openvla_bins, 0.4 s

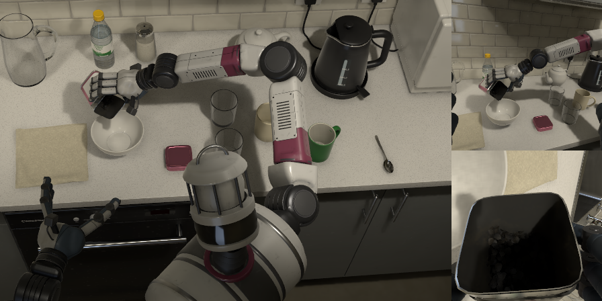R -338 -152 1953, -79 24 56, -61 -30 -74, 68, tips 0 -47 145, 23 39 147, 0 39 147, -23 39 147. L -310 99 1490, 23 -76 61, 97 21 -11, 126, tips 0 76 145, 23 -74 147, 0 -74 147, -23 -74 147. Camera 1695, 5 -55 -83

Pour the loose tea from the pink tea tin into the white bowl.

126 137 123 170 107 107 107 128 128 128 128 128 128 128 128 128 128 128 128 128 128 128 128 128 128 255 128 128 128 128 128 128 128 128 128 128 128 128
